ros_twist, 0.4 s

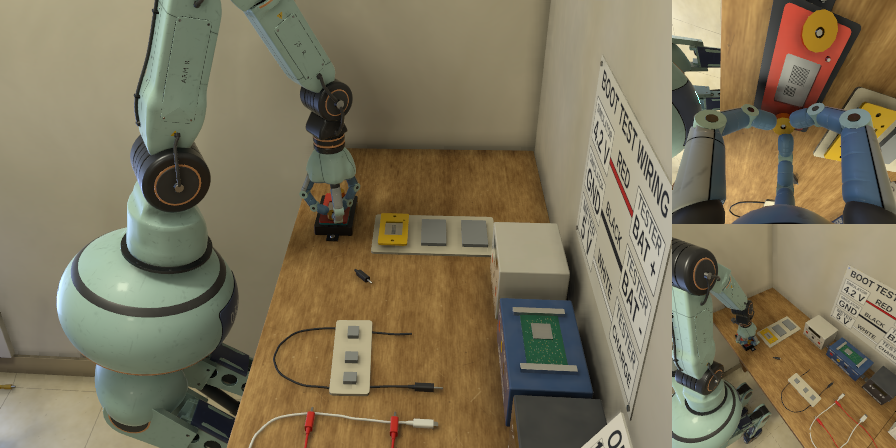R 235 121 36, 1 0 -100, 96 -30 1, 19, tips 0 -18 131, 16 7 132, -14 10 132. Camera 324 -1143 811, -6 85 -53, 100 4 -4

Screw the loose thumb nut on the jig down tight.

twist: {linear: {x: 0.000, y: 0.001, z: -0.002}, angular: {x: 0.02, y: 0.01, z: -2.17}}
gripper: {position: 0.004}
thumb: {thumb_x: 0.000, thumb_y: 0.000, thumb_z: 0.000}
index: {index_x: 0.000, index_y: 0.000, index_z: 0.000}
middle: {middle_x: 0.000, middle_y: 0.000, middle_z: 0.000}
